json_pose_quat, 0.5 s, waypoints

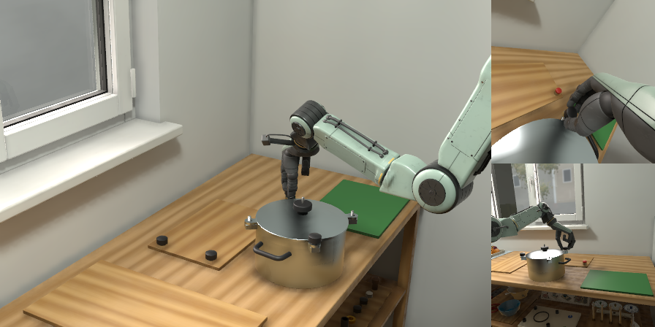R 658 -3 938, 1 1 -100, 74 -67 0, 22, tips 19 36 149, 30 78 150, 8 77 150, -13 51 67. Base. Camera -448 1210 1662, 67 -64 -37, -68 -73 2
{"arm": {"position": [0.658, -0.003, 0.938], "rotation": [0.001, -0.913, -0.407, -0.005], "gripper": 0.022, "thumb": [0.019, 0.036, 0.149], "index": [0.030, 0.078, 0.150], "middle": [0.008, 0.077, 0.150], "ring": [-0.013, 0.051, 0.067]}, "base": [0.000, 0.000, 0.000]}

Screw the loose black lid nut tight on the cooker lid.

{"arm": {"position": [0.660, -0.004, 0.939], "rotation": [0.000, -0.999, -0.043, 0.000], "gripper": 0.007, "thumb": [0.021, 0.044, 0.147], "index": [0.030, 0.075, 0.149], "middle": [0.008, 0.074, 0.148]}}
